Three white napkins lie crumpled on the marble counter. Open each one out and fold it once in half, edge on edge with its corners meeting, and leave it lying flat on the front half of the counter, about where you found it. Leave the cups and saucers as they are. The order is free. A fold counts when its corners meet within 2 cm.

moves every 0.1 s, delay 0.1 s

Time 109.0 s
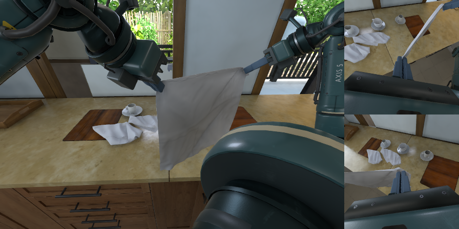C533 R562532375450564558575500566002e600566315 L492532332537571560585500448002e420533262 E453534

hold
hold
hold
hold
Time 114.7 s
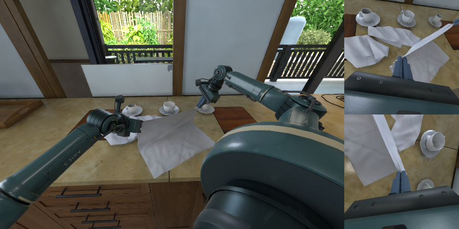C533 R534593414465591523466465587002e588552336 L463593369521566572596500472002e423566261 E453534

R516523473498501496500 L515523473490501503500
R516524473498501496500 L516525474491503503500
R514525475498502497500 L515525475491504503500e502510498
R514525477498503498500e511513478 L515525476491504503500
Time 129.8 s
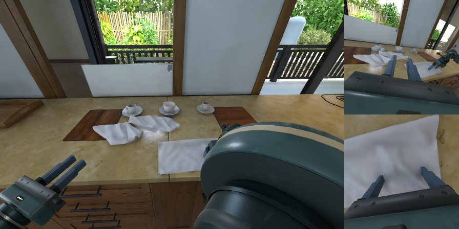C533 R552631362497594533600500509099e593595282 L434579315535500594594500465029e391583192 E453534

R501503499499501500500
hold
hold
R505502499
R510502499
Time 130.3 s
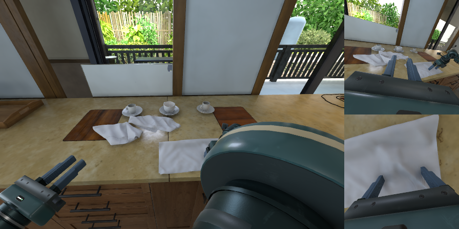C533 R552631362497594533600500509099e593595282 L434579315535500594594500465029e391583192 E453534

R516502499500501500500
R522502499500502500500
R528503500
R531503500
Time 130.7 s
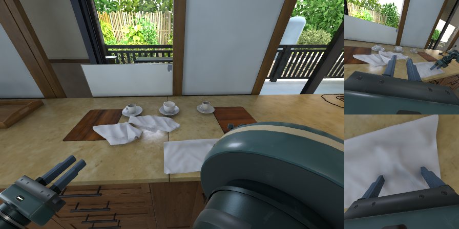C533 R561631362498594533600500507099e595593277 L434579315535500594594500465029e391583192 E453534

R533503500499501500500
R534503501
R534503501
R533502501
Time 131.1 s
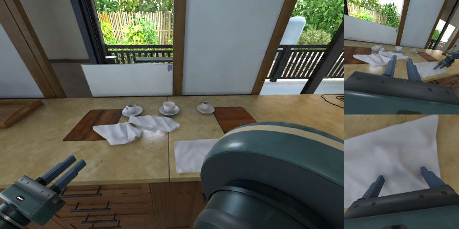C533 R575631363498595533600500506099e597590273 L434579315535500594594500465029e391583192 E453534

R534502502e496505494
R533502502e493509496
R532503502
R532503501
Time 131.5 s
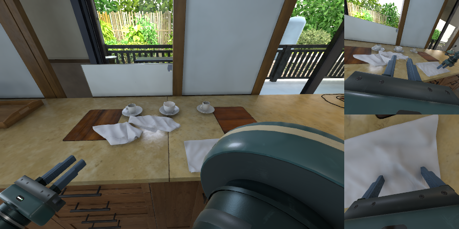C533 R589631364498595533600500506099e596590271 L434579315535500594594500465029e391583192 E453534

R530503501
R525502501
R518502501e499502501
R512502501e496506502
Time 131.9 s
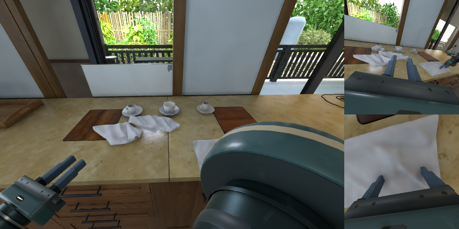C533 R599631364498595532600500506099e598589271 L434579315535500594594500465029e391583192 E453534

R506498500e495506502
R502491500500500501490e497505502
R496480500500500501490e501500503
R491469500500500500475
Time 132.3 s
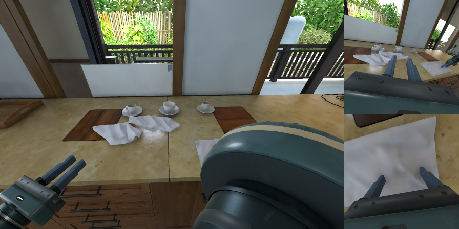C533 R600629364498595532600501506089e596591272 L434579315535500594594500465029e391583192 E453534

R483462500
R477458499500500500477
R475458499
R476462499
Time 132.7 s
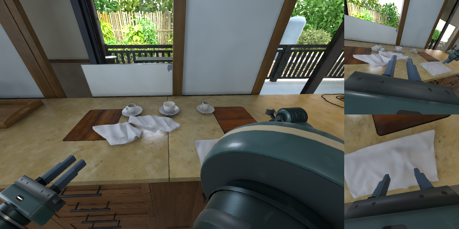C533 R591609364498595533600500506060e599586276 L434578315535500594594500465029e391583192 E453534

R481471500
R488481500500500500500
R494491500
hold
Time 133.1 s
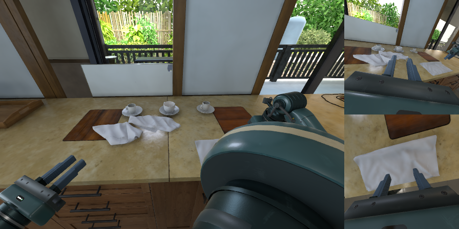C533 R585600363498595533600500506060e601584281 L434579315535500594594500465029e391583192 E453534

hold
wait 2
R497502502500500501500
R492505504499499502500e496506506
R485509507499498504500e494509510
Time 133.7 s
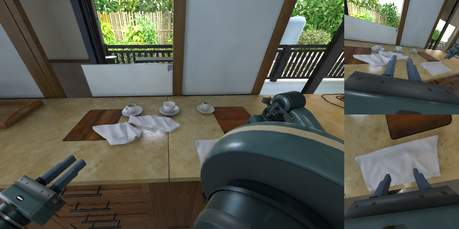C533 R583601364496595532600502506060e600585282 L434579315535500594594500465029e391583192 E453534

R479512510499498505500e493510512
R473513513499497507500e492511515
R467514515499496508500e490512518
R461515517498495509500e487513521
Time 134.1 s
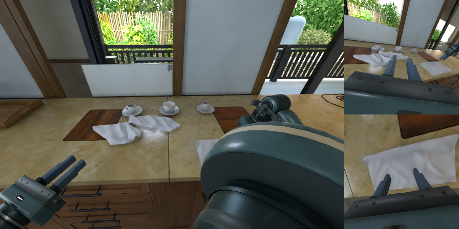C533 R574606369487594530599510510060e598588286 L434579315535500594594500465029e391583192 E453534

R455515518498494509500e484514525
R449513519498494509500e483513527
R444511519498493509500e481512529
R442508519498493509500e479510531
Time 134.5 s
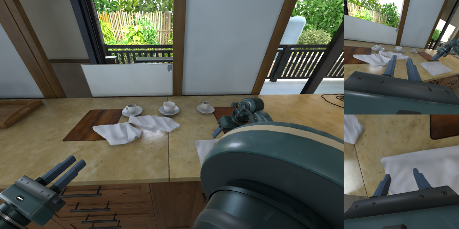C533 R549613377470592524595525520060e589595300 L434579315535500594594500465029e391583192 E453534

R440506518498493508500e478507533
R440502517499492506500e478504534
R441499515499492504500e477501534
R444498514499493502500e477497534
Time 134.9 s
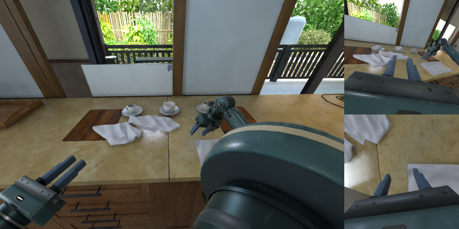C533 R523614384460590517589534529060e579597316 L434579315535500594594500465029e391583192 E453534

R448496514500493500500e478493533
R454495513501494499500
R460494512502496497500
R466493513502497495500e483484528
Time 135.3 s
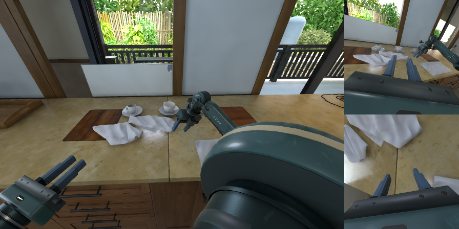C533 R505613389460591514587533536060e571594327 L434579315535500594594500465029e391583192 E453534

R472492514503498495500e485481527
R479492515503499494500e487481523
R484493515504500493500e489480520
R489492516505501493500e491479518
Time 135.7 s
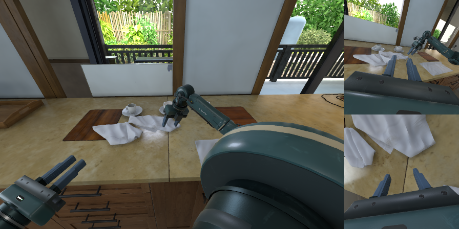C533 R493609396470594518589521540060e563584340 L434579315535500594594500465029e391583192 E453534

R494492516504502494500e494480515
R499493516504503494500e495481513
R502493516504504494500e497483510
R504493515504504495500e497484509
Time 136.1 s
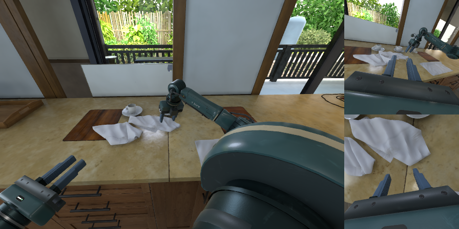C533 R491606403479595525592511537060e560577345 L434579315535500594594500465029e391583192 E453534

R505494513504503495500e499486507
R505494511504503496500e500488505
R505495510503503497500e500490504
R505496508502502498500e500492503
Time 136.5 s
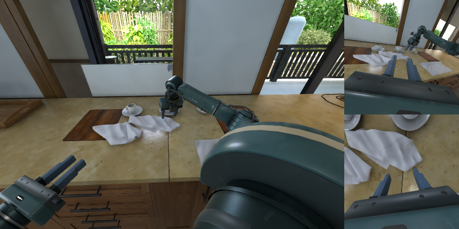C533 R494603409488594531595502532060e559570349 L434578315535500594594500465029e391583192 E453534

R503498505501501499500e500495502
R501499502
hold
R500500500500500499500
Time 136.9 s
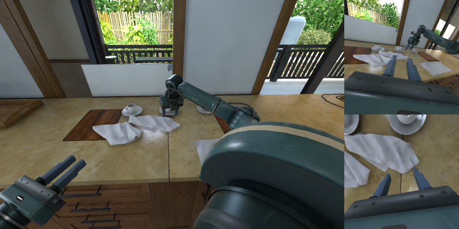C533 R494603410489594532595501531060e560569349 L434579315535500594594500465029e391583192 E453534

hold
R500500500500500500500
R500502500500500500489
R500506500
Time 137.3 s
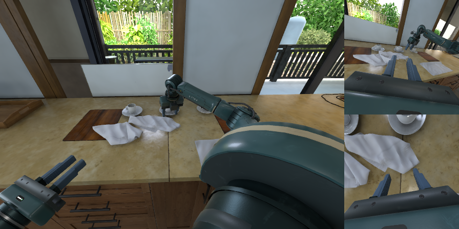C533 R494603410489594532595500531060e559569349 L434579315535500594594500465029e391583192 E453534

R500512499500500500479
R500520499
R500525500
R500527500
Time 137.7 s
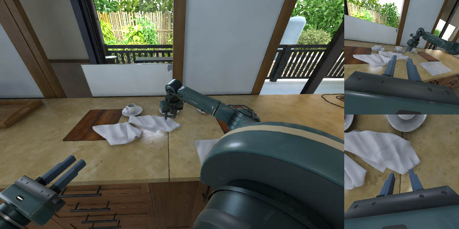C533 R495609410490594532595500531038e560570349 L434579315535500594594500465029e391583192 E453534

R500525500
R500518500
R500511500
hold
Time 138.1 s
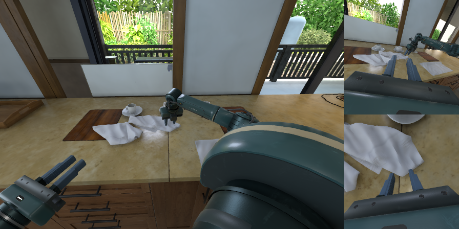C533 R495619410490594532595500531038e560573347 L434579315535500594594500465029e391583192 E453534

hold
hold
R500506500500502500500
R499513501500503500500
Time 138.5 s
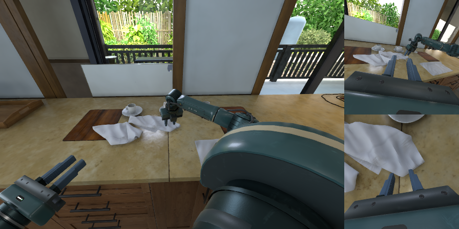C533 R494620410490594533595500530038e560574347 L434578315535500594594500465029e391583192 E453534

R499520502500503500500
R499522502500503500500
R499519501500502500500
R499514500
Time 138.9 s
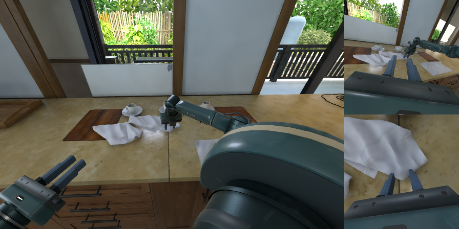C533 R494628411491594533596500526038e558577346 L434579315535500594594500465029e391583192 E453534

R500509500
R500506500
hold
hold
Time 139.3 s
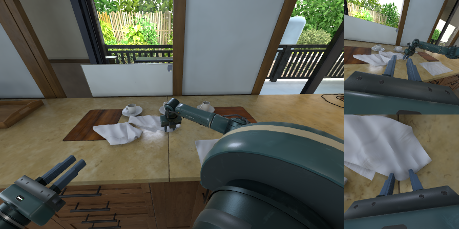C533 R494631411491594533597500526038e558578346 L434578315535500594594500465029e391583192 E453534

R500503500500500500490
hold
hold
hold
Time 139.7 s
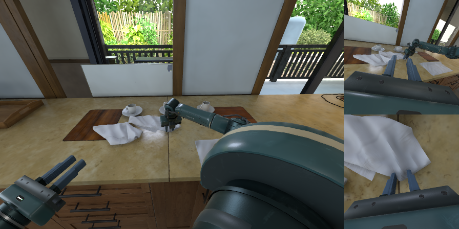C533 R494631411491594534597500526028e558578346 L434579315535500594594500465029e391583192 E453534

R500503500499500500490
hold
R500503499
hold
hold
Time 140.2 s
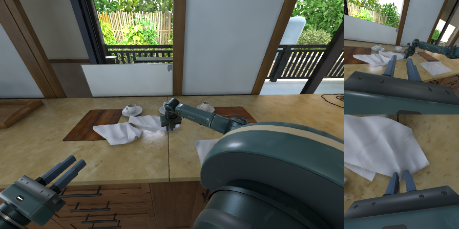C533 R494631411491594533597500526019e557578346 L434578315535500594594500465029e391583192 E453534

R500503500499500500491
hold
hold
hold
R500503499500500500495
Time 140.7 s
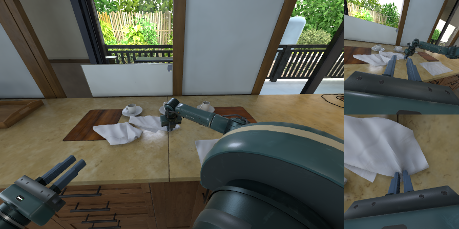C533 R494631411491594533597500526010e557578346 L434578315535500594594500465029e391583192 E453534

R500503499500500500495
hold
hold
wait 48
R500498500500500500500
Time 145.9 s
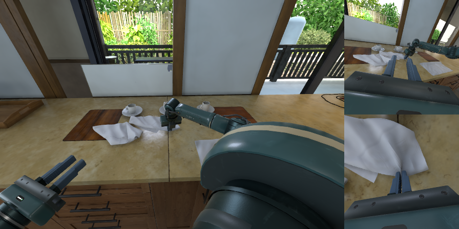C533 R494631411491594534597500526004e558578346 L434578315535500594594500465029e391583192 E453534

R500492500
R499483500501499501500
R498475500502499501500
R498466500503499501500
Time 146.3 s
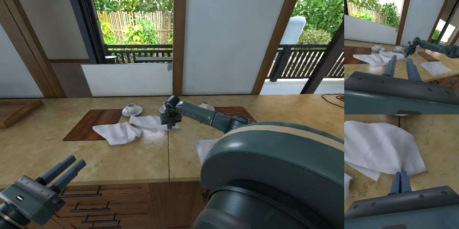C533 R493624411490593535596500527004e559576347 L434578315535500594594500465029e391583192 E453534

R497459500503499501500
R497452500503499501500
R497448500504498501500
R496447500504498501500
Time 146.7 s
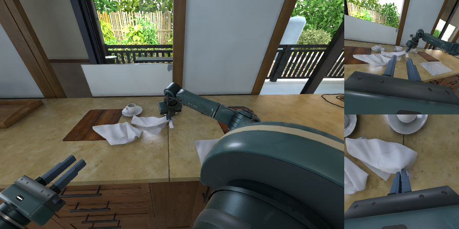C533 R492604411488591540596500529004e561569349 L434578315535500594594500465029e391583192 E453534

R496447500504498501500
R495447499505497501500
R494447496505496502500
R493447494505496503500
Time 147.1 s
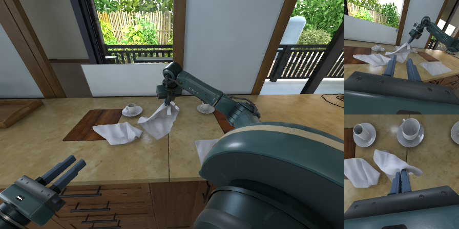C533 R490580410484588545594500533004e558563351 L434578315535500594594500465029e391583192 E453534

R492448493506495503500
R490449492507493503500
R489448490507492503500
R489448489507492503500
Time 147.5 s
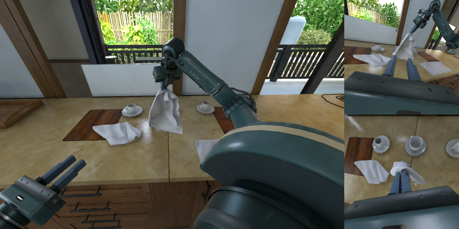C533 R486557406475582552591501542004e554558354 L434579315535500594594500465029e391583192 E453534

R488448488507492503500
R487449487507492503500e487478506
R487450486506492504500e493475504
R485453483506493504500e493473503 Le500499500
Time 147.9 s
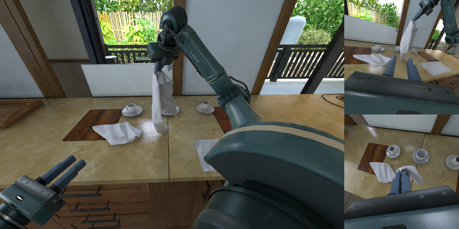C533 R481537401466576556586500551004e550552356 L434578315535500594594500465029e391583192 E453534

R482457480506494504500e490474503 Le500500500
R479460476506495504500e487476502
R477462473506495504500e485475501
R474465470506496504500e487472499
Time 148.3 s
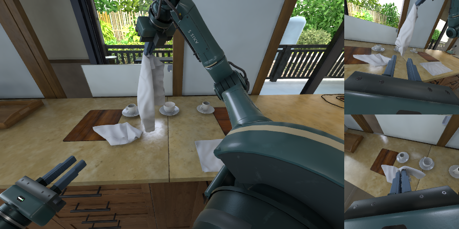C533 R473519391457568559581501559004e545542357 L434579315535500594594500465029e391584192 E453534

R473468469505497504500e487470497
R474471470504497503500e486471496
R477475473504497503500e484476496
R481480478504498503500e487481496
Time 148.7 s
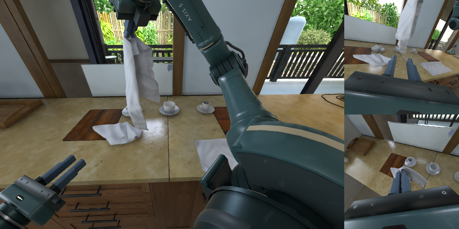C533 R462504378451562561578500563004e539528356 L434578315535500594594500465029e391583192 E453534

R484484482503499502500e491483496
R489489487502499502500e493488497
R493492492e495494498
R496496496500499501500
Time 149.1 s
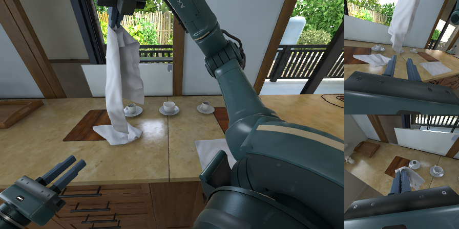C533 R456498370448557563577500564004e533520354 L434579315535500594594500465029e391583192 E453534

R499499499
hold
hold
hold
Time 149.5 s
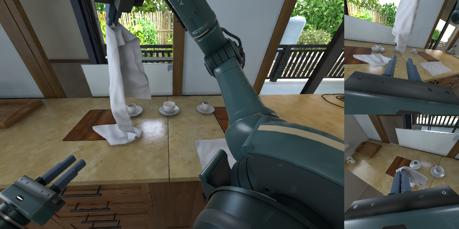C533 R455498370447557562576500564004e533520354 L434578315535500594594500465029e391583192 E453534

hold
hold
hold
hold
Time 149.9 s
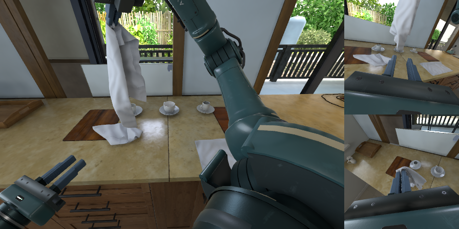C533 R455498370447557562576500564004e533520354 L434578315535500594594500465029e391583192 E453534

hold
hold
hold
hold
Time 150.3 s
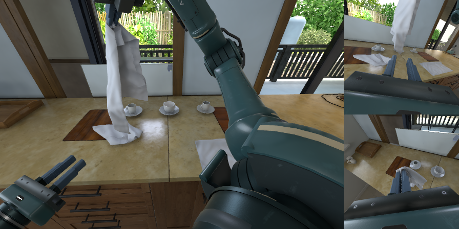C533 R456498370447557562576500564004e533520354 L434578315535500594594500465029e391583192 E453534

hold
hold
hold
hold
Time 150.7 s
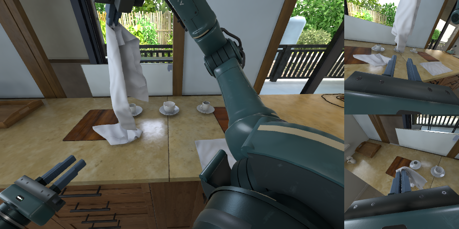C533 R456498370447557562576500564004e533520354 L434578315535500594594500465029e391583192 E453534

hold
hold
hold
hold
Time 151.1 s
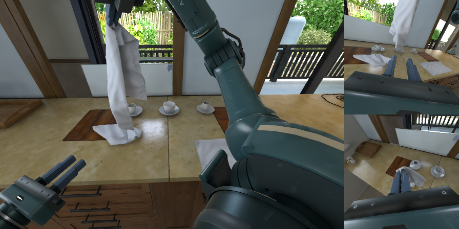C533 R456498370447557562576500564004e533520354 L434578315535500594594500465029e391583192 E453534

hold
hold
hold
hold
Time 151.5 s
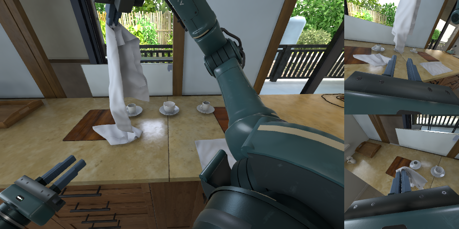C533 R456498370447557562576500564004e533520354 L434578315535500594594500465029e391583192 E453534

hold
hold
hold
hold
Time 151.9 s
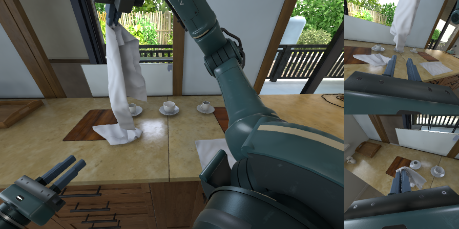C533 R456498370447557562576500564004e533520354 L434578315535500594594500465029e391583192 E453534

hold
hold
hold
hold
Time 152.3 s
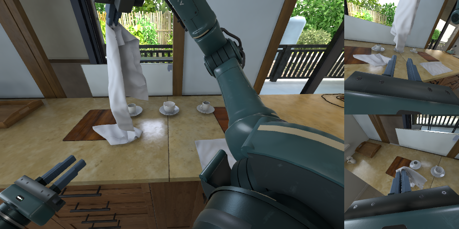C533 R456498370447557562576500564004e533520354 L434578315535500594594500465029e391583192 E453534

hold
hold
hold
hold
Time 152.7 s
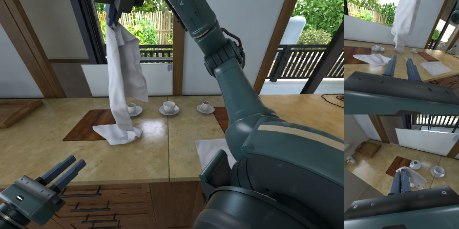C533 R456498370447557562576500564004e533520354 L434578315535500594594500465029e391583192 E453534

hold
hold
hold
hold
